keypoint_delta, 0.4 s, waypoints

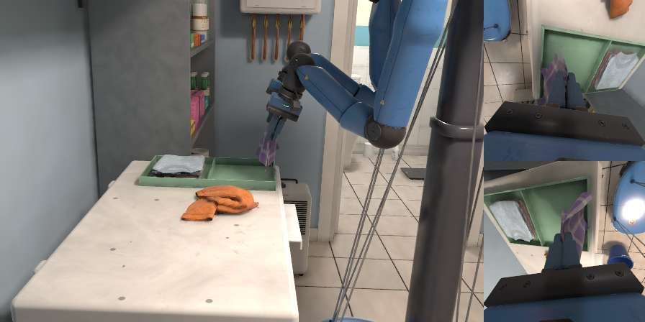R 102 319 1533, -34 94 -7, 94 34 -2, 5. L 97 346 1425, -34 93 11, -94 -34 2, 7. Base. Camera 502, 1 29 96, 100 -2 0

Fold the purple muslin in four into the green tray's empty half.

R500500500496498499504501499 L500500500504501499496498499 B500500500
